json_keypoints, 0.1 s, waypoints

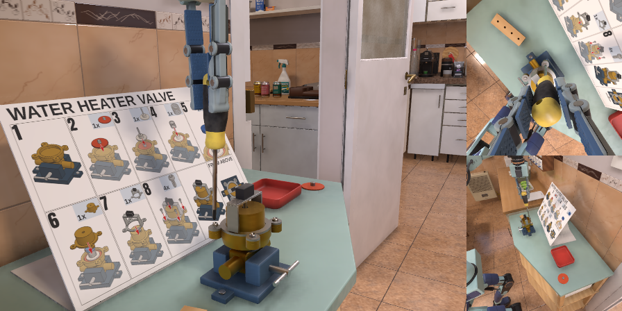R 506 258 1114, 0 0 -100, 88 -47 0, 33. Base. Camera 240 718 1157, 44 -87 -23, -90 -44 -3
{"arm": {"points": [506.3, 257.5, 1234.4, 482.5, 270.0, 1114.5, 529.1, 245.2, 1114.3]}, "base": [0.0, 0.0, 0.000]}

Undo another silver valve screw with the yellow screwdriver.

{"arm": {"points": [507.4, 257.5, 1234.8, 504.8, 279.0, 1114.8, 510.3, 235.9, 1114.8]}, "base": [0.4, -0.3, 0.000]}
